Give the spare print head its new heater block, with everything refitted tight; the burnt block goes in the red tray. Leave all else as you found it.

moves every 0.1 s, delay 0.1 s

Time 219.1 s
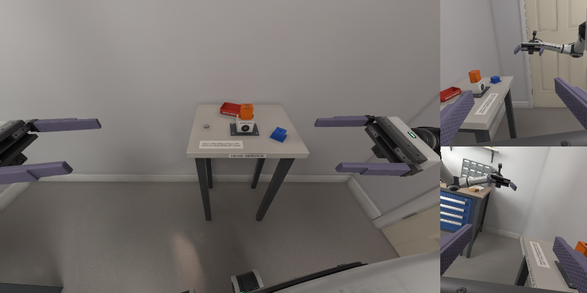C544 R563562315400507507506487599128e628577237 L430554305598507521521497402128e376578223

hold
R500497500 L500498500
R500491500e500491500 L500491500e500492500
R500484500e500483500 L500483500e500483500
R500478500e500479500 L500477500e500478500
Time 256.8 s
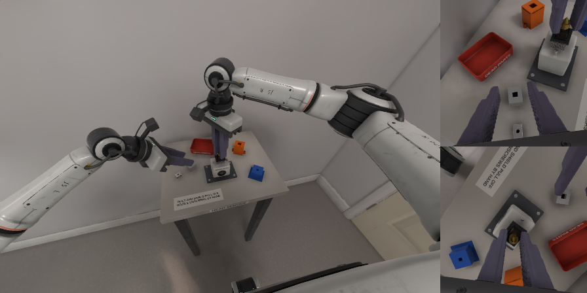C544 R499600339500600500440500580021e570543314 L469609342549573547569500428044e390579253

R500500500500555500500
R500500500500555500500
R500500500500555500500
R500501500500555500500
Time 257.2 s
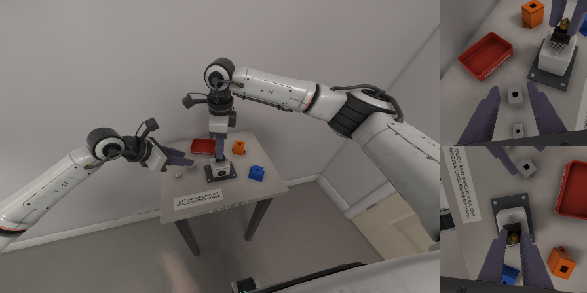C544 R499599339500600500519500598021e570543314 L469609342549573547569500428044e390579253

R500501500500555500500
R500500500500555500500
R500499500500555500500e501497500
R500500500500555500500
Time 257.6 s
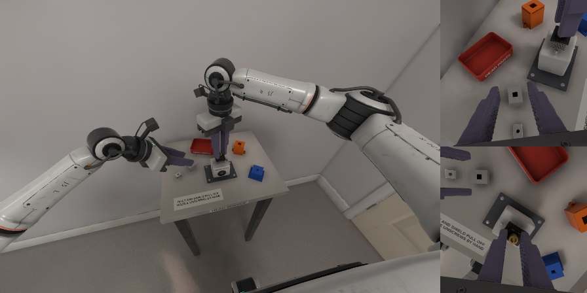C544 R499600339500600500585500553021e570544314 L469609342549573547569500428044e390579253

R500500500499555500500
R500500500499555500500
R500500500500555499500
R500500500500555499500
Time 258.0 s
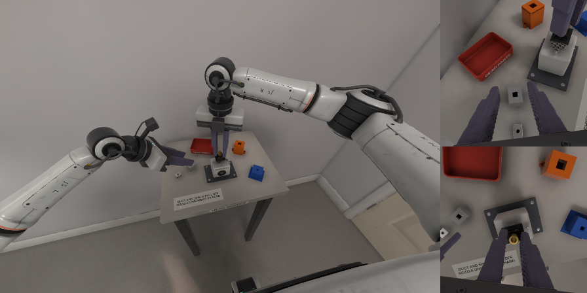C544 R499599339499600499596501473021e570544314 L469609342549573547569500428044e390579253

R500500500500555500500
R500500500500555500500
R500500500500555500500
R499500500500551500489
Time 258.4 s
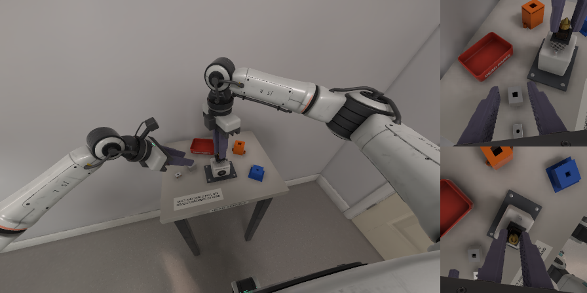C544 R499599339500600500545500411021e570544314 L469609342549573547569500428044e390579253

R500500500500532500500
R500500500500512500500
hold
hold
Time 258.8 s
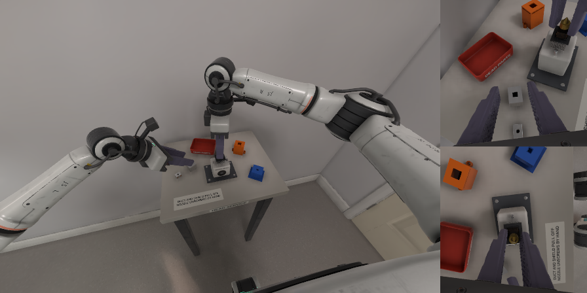C544 R499599339499600500497500400021e569545314 L469609342549573547569500428044e390579253

R500500500500500500495
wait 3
R500498500
R500497500500496500500
R500496500500477500500
R500496500500456500500
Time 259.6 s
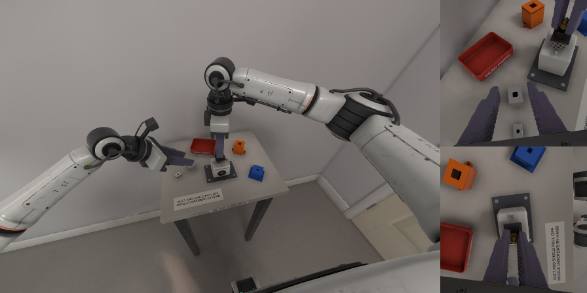C544 R499599339499600500499500400013e570545314 L469609342549573547569500428044e390579253

R500496500500447500500
R500496500500445500500
R500496500500445500500
R500496500501445500500
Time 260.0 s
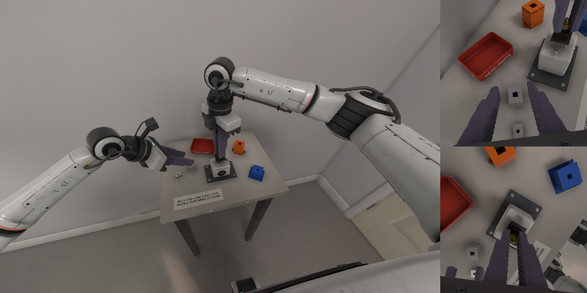C544 R499599338500600499566500425013e569544314 L469609342549573547569500428044e390579253

R500496500501445501500
R500496500500445501500
R500496500500445500500
R500496500500445500500
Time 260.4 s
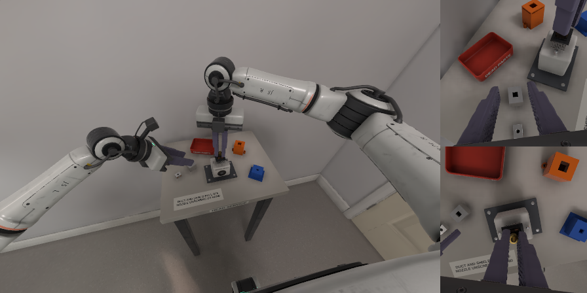C544 R499599338500600500600500498013e570543314 L469609342549573547569500428044e390579253

R500496500500445501500
R500497500500445501500
R500497500500445500500
R499497500501445500500
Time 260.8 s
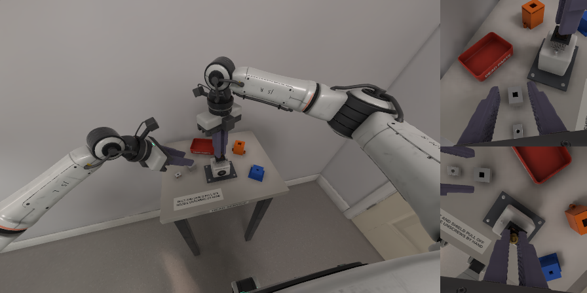C544 R499599338500600499569501572013e570543314 L469609342549573547569500428044e390579253

R499497500500445501500
R499497500500444501500
R499497500500444501500 L500500500
R499497500500445501500
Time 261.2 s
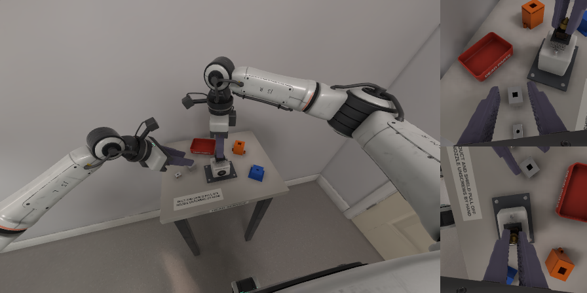C544 R499599339500600500493500600013e569542314 L469609342549573547569500428044e390579253

R499497500500445501500
R499497500500445500500
R499497500500445500500
R499497500500445501500
